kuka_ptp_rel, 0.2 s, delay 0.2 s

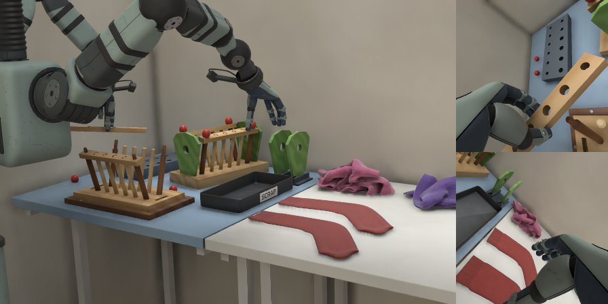R joints 164 49 12 111 39 -7 -42, 503 -359 252, -1 0 -100, 100 0 -1, 81, tips 13 -10 103, 18 89 104, 3 90 105, -11 90 102. L joints 155 -5 23 125 40 -21 55, 428 199 202, -14 -2 -99, -61 -79 10, 24, tips 13 -18 105, 20 -55 106, 5 -54 105, -8 -36 47. Torso joints 724. Base. Camera -658 -1449 531, 67 71 -21, 72 -70 -4

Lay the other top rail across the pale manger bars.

L: PTP_REL {A1 -0.40, A2 0.70, A3 1.76, A4 -3.26, A5 -4.40, A6 0.05, A7 -9.95}
L: GRIP(8.7)
